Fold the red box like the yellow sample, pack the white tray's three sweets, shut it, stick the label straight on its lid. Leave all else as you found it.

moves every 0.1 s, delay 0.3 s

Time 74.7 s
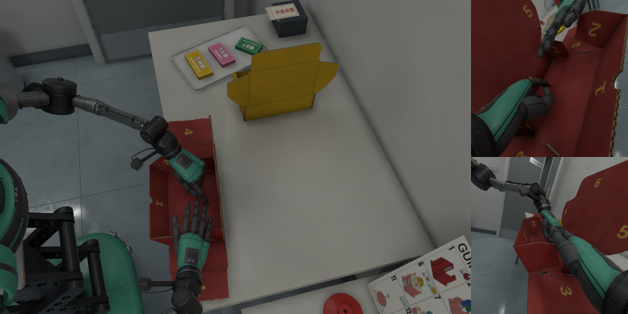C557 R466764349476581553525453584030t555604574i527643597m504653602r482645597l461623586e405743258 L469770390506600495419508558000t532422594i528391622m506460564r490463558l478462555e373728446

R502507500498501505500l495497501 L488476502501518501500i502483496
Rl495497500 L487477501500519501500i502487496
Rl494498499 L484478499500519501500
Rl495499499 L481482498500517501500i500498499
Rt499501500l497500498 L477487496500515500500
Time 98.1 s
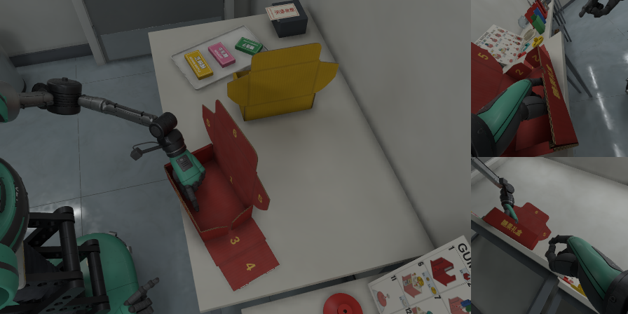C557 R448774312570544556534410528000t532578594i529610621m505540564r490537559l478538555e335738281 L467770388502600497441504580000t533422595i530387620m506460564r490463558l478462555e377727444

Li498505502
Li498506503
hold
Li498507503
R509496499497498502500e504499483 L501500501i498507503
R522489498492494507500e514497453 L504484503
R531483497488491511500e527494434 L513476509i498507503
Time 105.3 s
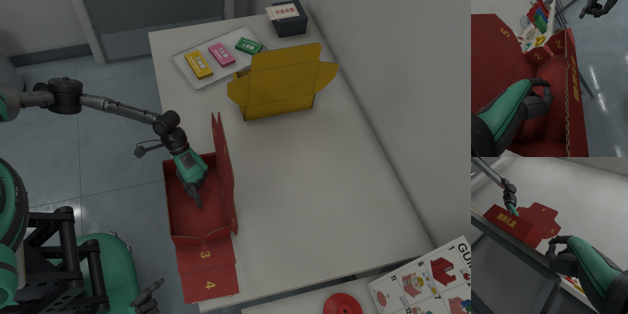C557 R451774312566547559535412532000t532578594i529609622m505540564r490537559l478538555e349729246 L469770390503600496440505580000t533422595i529390621m506460564r490463558l478462555e378726444

R506531520505507495500
R509529520504506495500
R523520518502504497500
R536507514
R530490507499498502500 Li500507503
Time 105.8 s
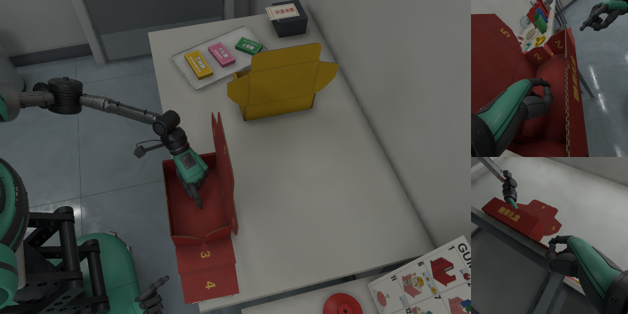C557 R453783318573540556531408524000t532578594i529609622m505540564r490537559l478538555e350738256 L469770390503600496440505580000t533422595i529390621m506460564r490463558l478462555e378726444

R514477501497495504500
R506469502496492506500i500502499
R506467505495490506500i500502499
R508466508495487505500 Li500506502
R509466510495485505500
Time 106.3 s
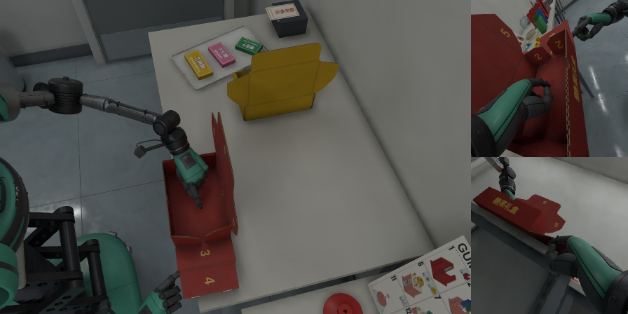C557 R465781323571542557532409527000t532578594i529607623m505540564r490537559l478538555e359744259 L469770390503600496440505580000t533422595i529390622m506460564r490463558l478462555e378726444

R511465511494484505500i501505498
R513466512494484505500
R517471517494483505500i501506497
R521478522494483504500
R526487522494483503500i501504498e565477497
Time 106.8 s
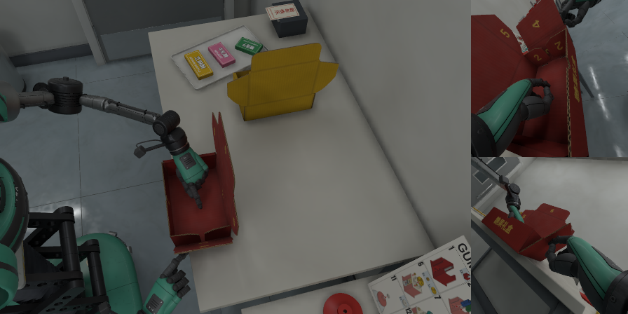C557 R468763328550554567531416544000t532578594i528607622m505540564r490537559l478538555e373732239 L469770389503600496440505580000t533422595i529390622m506460564r490463558l478462555e378726444

R528494520494483502500i501502499e558486509 Li500506501
R527500519495483502500i501502499e549495517
R523505519496483501500
R516513517498486501500i500501500 Li500507502
R511518514498490501500 Li501506502
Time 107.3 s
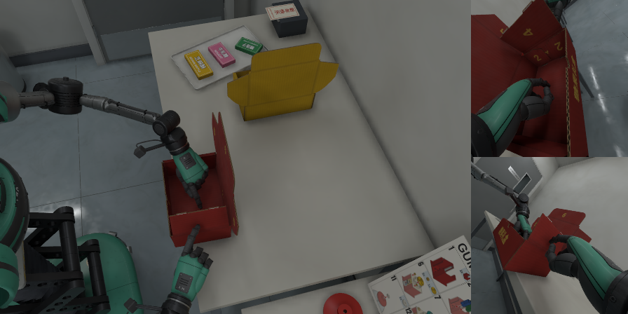C557 R480756340522564574518423562000t532578594i529613619m505540564r490537559l478538555e410719235 L469770389503600496440505580000t533422595i529390621m506460564r490463558l478462555e378727444

R505520511494493501500 Li501505502
R501518507490495501500i498496502
R500512504492497501500i497494503 Li501506503
Ri498493504
R500504502t501498502i498492504 Li500508503
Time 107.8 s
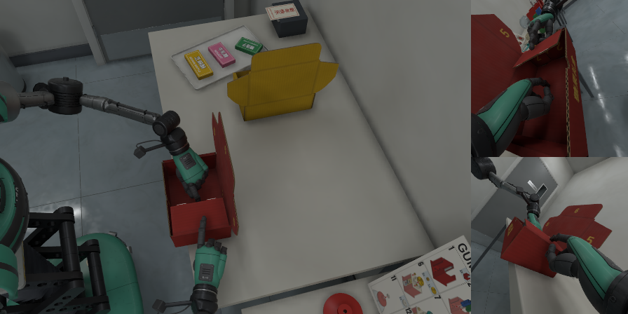C557 R483762345507568573507427568000t532578594i531618617m505540564r490537559l478538555e420722244 L469770389503600496440505580000t533422595i529390620m506460564r490463558l478462555e378727444

Rt501498503i499491504 Li501507503
Ri499489504
Rt501498504
Ri499489504 L497500499
Rt501497504i499488505 L497480499504501502500i501506502
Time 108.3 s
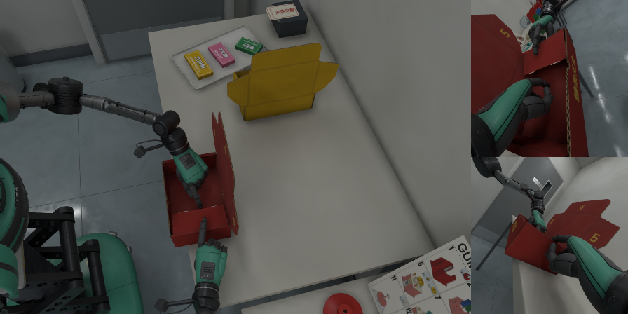C557 R483764345505572570506430571000t532579592i529615619m505540564r490537559l478538555e422721244 L469770389503600496440505580000t533422595i529390622m506460564r490463558l478462555e378727444

L496461500501503500500i501505502
Rt500497505i498486505 L495452501495506496500i500499499
Ri498488504 L496463496492508495500i499495498
Ri498488504 L502480487490509494500
Rt500498504i498487504 L508501479490508494500
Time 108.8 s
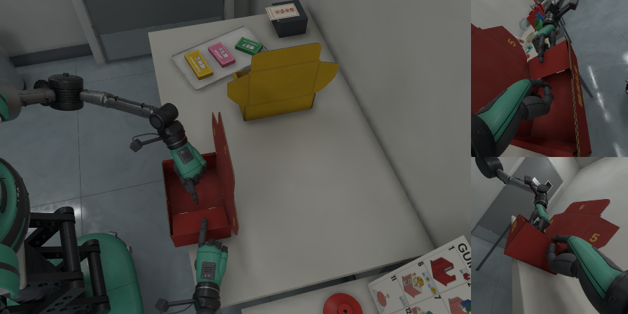C557 R483764346505571570506430571000t533578594i530613620m505540564r490537559l478538555e422721244 L468759389503600496442505582000t533422595i530396624m506460564r490463558l478462555e379724446

L512522476491506495500
Ri498487504 L512534477493504497500
Ri498486504 L510536481495502498500
Rt500498505 L508530484498499498500
Ri498488503 L506524486500497499500i500499499
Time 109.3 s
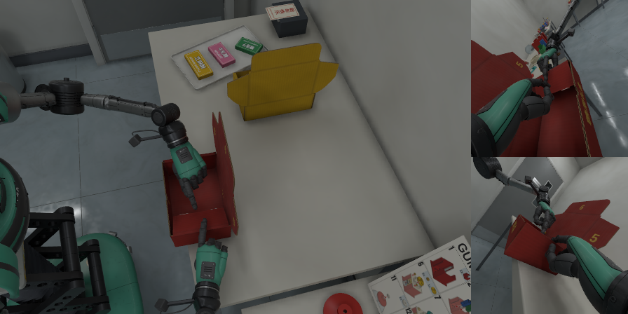C557 R483764346505571570506430571000t533578594i529611621m505540564r490537559l478538555e422721244 L471757380511597479455524586000t533422595i529391622m506460564r490463558l478462555e379727443

R500504502500502499500i498490503 L505515487500497500500
R500503503503503499500i498490503 L504504489500498500500
R500501504505503499500 L503497491
R500500505506503499500t500498504i498491503 L503495491i500496499
R500500505505503499500i499493502 L503495491i500493498
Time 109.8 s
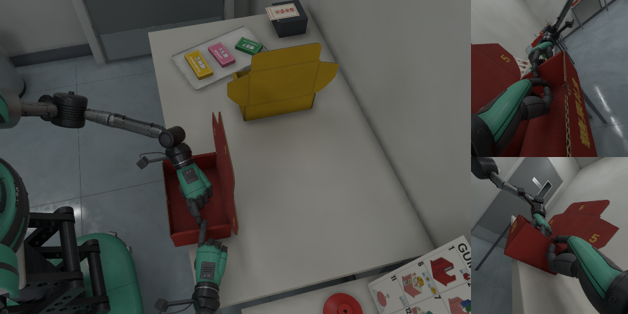C557 R483764346506570571506429570000t533578595i528607622m505540564r490537559l478538555e421722244 L474769371513596475454528584000t533422595i529394622m506460564r490463558l478462555e381733435

R499500504503502500500 L502494490
Ri499495501 L501494489i502485496
Rt501501502i499496501 L501494488i503482495
Rt501501501i500498501 L501495489i504479494
Rt501501501i500500501
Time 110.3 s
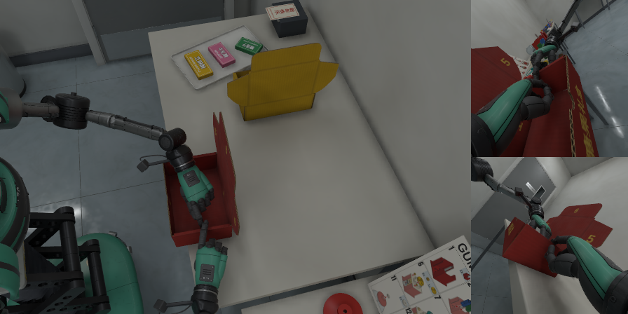C557 R484763346508565576508424564000t532576596i528604623m505540564r490537559l478538555e419724245 L475766369513596476453527584000t533422595i526403625m506460564r490463558l478462555e382732434

R498501506t501501501i500499501 Li506473491
Rt501501501i500498501 Li506472490
Rt501501501 Li507470489
Ri500498501 Li507469488
R498500507t501502501i500498500 L500497492i507468487
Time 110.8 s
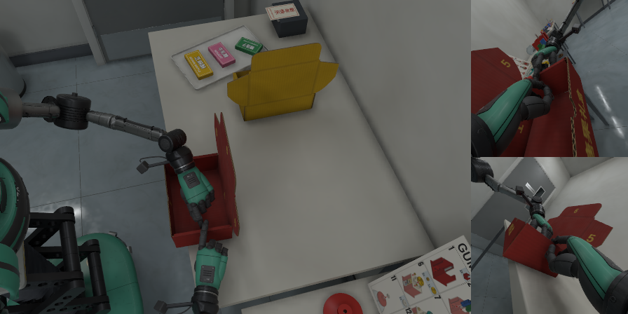C557 R484763346508564576508423564000t532577595i528608622m505540564r490537559l478538555e419725245 L475765367514596476453527584000t533422595i525407626m506460564r490463558l478462555e384732434

Ri500498500 Li508467486
R497499507 L499496491i508467485
L499497491i508466484
Rt502500503 Li508467483
R498502507t502500504 L500497492i508468483
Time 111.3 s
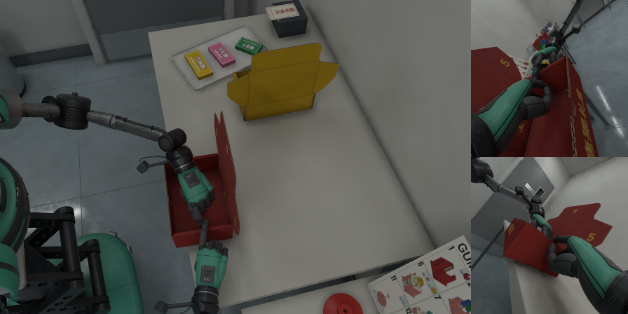C557 R484763346508564577508423563000t532579593i529610621m505540564r490537559l478538555e419725245 L475765367514596476453527584000t533422595i527402625m506460564r490463558l478462555e384732434

Rt501499504
Li506475485
R497503506 L500496494
R498505505497501499500t501498505 L500497494i506476486
R499508503496502499500t501497505i499493503 L500499495
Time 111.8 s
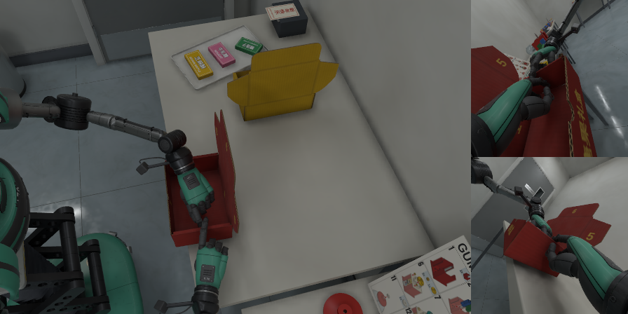C557 R484762346508563577508423563000t533580593i529613620m505540564r490537559l478538555e419725245 L475765366513596477453527584000t533422595i529390621m506460564r490463558l478462555e384732433

R500510501495502500500 L500500496499502500500
R500512500494502500500i499492504 L501500496
R500512501494502500500t500497505i499492504 L501499496i505480487
R499513502493502500500i499490504 L500499497
R499517501491501500500t500496506i498487505 L500499497i504482488
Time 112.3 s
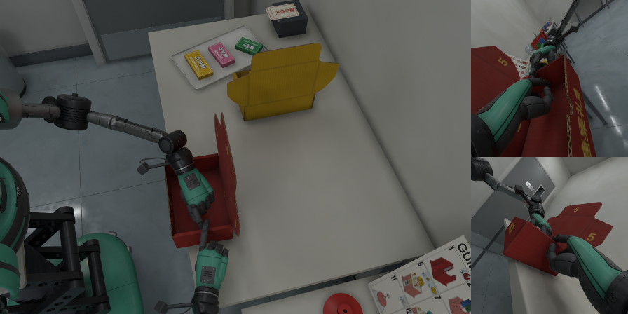C557 R484764345509565575508424565000t533579594i529613620m505540564r490537559l478538555e419724245 L475767367512597477453526585000t533422595i530386620m506460564r490463558l478462555e384732433

R499520501490501501500t500495507 Li505484490
R499520502491501501500i498485506 L500500499
R499519502t501495507i498483507 L500502504i505487491
Ri498480509 L500503505i504490492
Ri497477510 Li503494495
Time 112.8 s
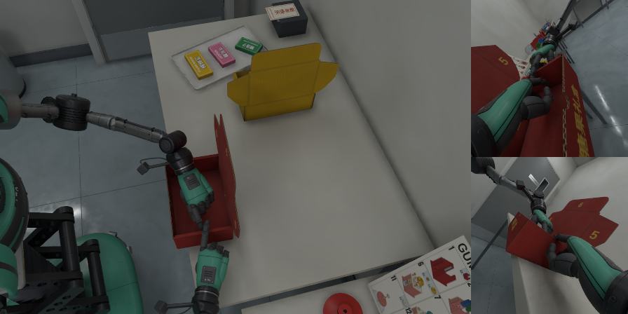C557 R485766344509571570510430570000t533579593i530621616m505540564r490537559l478538555e420722244 L475768368513596477454526585000t533422595i529383619m506460564r490463558l478462555e384732433

Ri497475511 L501500501i502497497
Ri497473511 L501500501500501500500i501499498
Rt500497504i497471512 L502500501i501500498
Ri496470512 Li498506502
R500505500496501499500t500497503i496468512 L499491507i497511505
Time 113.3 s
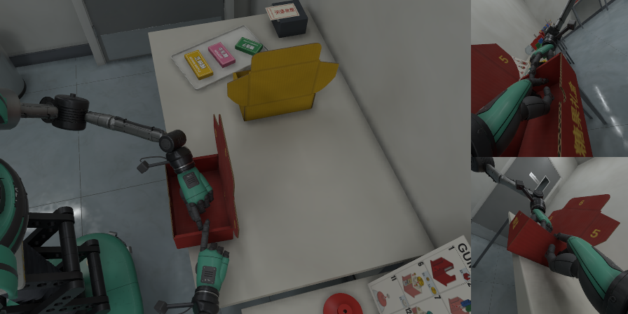C557 R485767344508572569510430571000t533577596i530623614m505540564r490537559l478538555e421722244 L474769369513596476454527585000t533422595i532377615m506460564r490463558l478462555e382733434

R503486496499500499500i496468511 L493476517i497508504e492491519
R504467493502500499500t501500500i496469510 L488464525500499500500i498507503
R504452494507501498500t501501499i496473506 L484460528
R501457497507501498500t500504496i499494501 L482460529i500502501
R499478499504500499500t499504496i502516496 L481461530
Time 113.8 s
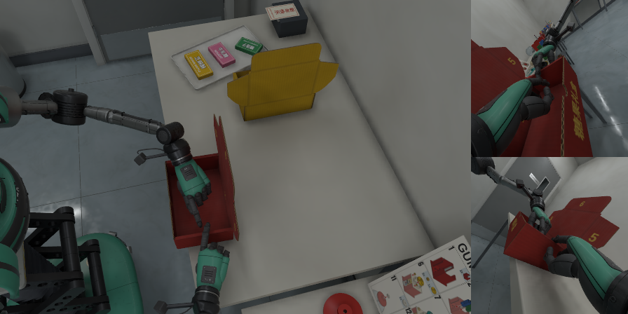C557 R485762342508572569509430571000t533571601i529603624m505540564r490537559l478538555e421720243 L472762374513596476454527585000t533422595i529387620m506460564r490463558l478462555e381731437

Rt499504496i503522495 L486471524
Ri502517495 L494487513
Ri501508497 L499498503
hold
hold
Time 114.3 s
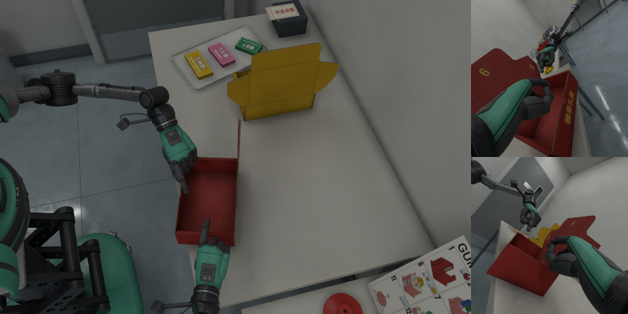C557 R486748341510566574508425566000t532577595i528605623m505540564r490537559l478538555e420715238 L464744388514596476454528584000t533422595i529390621m506460564r490463558l478462555e374724449

hold
hold
R499500500 L499499500
R498500500
hold
hold
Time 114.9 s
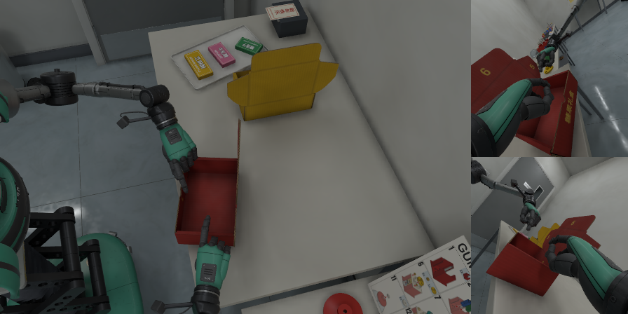C557 R486748341510566574508425565000t532578595i529610621m505540564r490537559l478538555e420715239 L465744388513596476454527584000t533422595i529390621m506460564r490463558l478462555e373724449

hold
R497499500497507502500 L503500502500499500500
R494499501493513504500 L506500504501498501500
R492498501491516504500 L507499505501497501500
R491498502491516504500 L507500505501497501500
R491498503491517504500 L507500505501497500500
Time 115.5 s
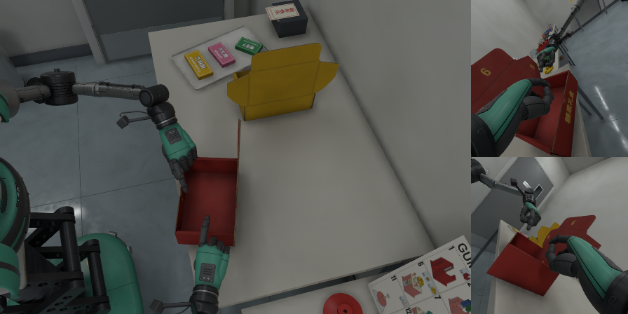C557 R485749341512567573512426566000t532578595i529610621m505540564r490537559l478538555e419714237 L465744388513596476454527584000t533422595i529390621m506460564r490463558l478462555e373724449

R492498504492516504500 L507500504501497500500
R494497504494514503500 L507500504501497500500
R496498503495512502500 L506501504501498501500
R496499502494512502500 L506501504501498501500
R495501503493513503500 L506501504501498500500
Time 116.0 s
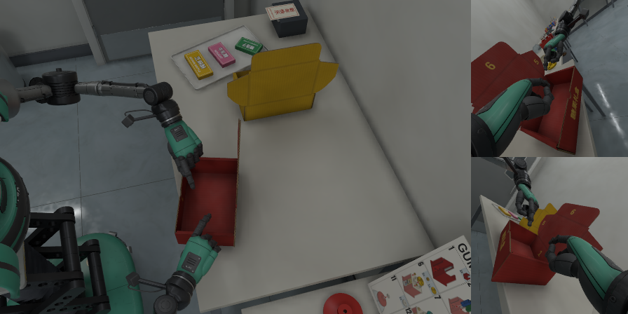C557 R481748342525579556537439570000t532578595i529610621m505540564r490537559l478538555e418701231 L469744391513597479449525582000t533422595i529390621m506460564r490463558l478462555e376723449

R494502505492515504500 L507503505501497500500
R494503506491516506500 L508505505501495501500
R495502506491516506500 L508505505501492501500
R497503506493516507500 L507506505501488501500
R498504506494516508500 L506508505502485502500
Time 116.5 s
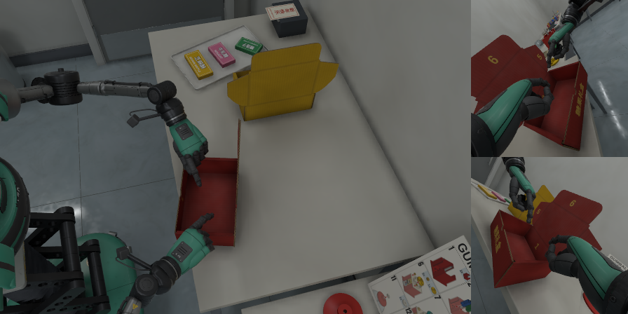C557 R479748344532586540557449565000t532578595i529610621m505540564r490537559l478538555e423694232 L472745393513597481445523580000t533422595i529390621m506460564r490463558l478462555e377722448

R500505505494516509500 L507509504502483502500
R501506506494516509500 L508511504502482502500
R502508507495516509500 L509513504502483502500
R503508508495516508500 L510513504502483502500
R508507506495517508500 L512513503502483502500e505502495
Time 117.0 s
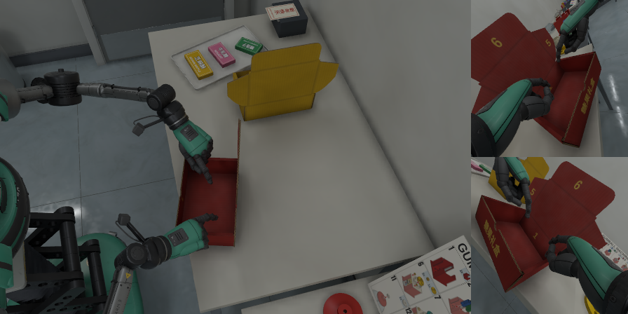C557 R478751346528594519580466550000t532578595i529610621m505540564r490537559l478538555e431699240 L476749396513598487428519566000t533422595i529390621m506460564r490463558l478462555e377723448

R513507505496516507500 L515513502501483501500
R520505504497512505500 L517509500501485500500
R527503503499507503500 L518506499501488500500
R532500502500503501500e507497511 L519501498500491500500
R534500502e506496509 L519500497500493500500
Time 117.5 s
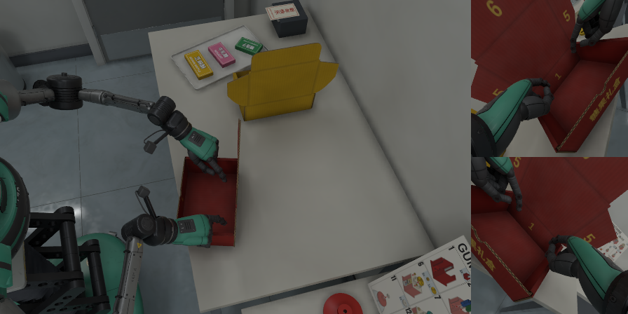C557 R481755349516599505595483526000t532578595i529610621m505540564r490537559l478538555e440705254 L482756398513599494410514541000t533422595i529390621m506460564r490463558l478462555e379725445

R534499502e506497509 L518500497500493499500
R532499502e505499509 L517500497500493499500
R521499501e503499506 L511500498500495500500
hold
R500500499
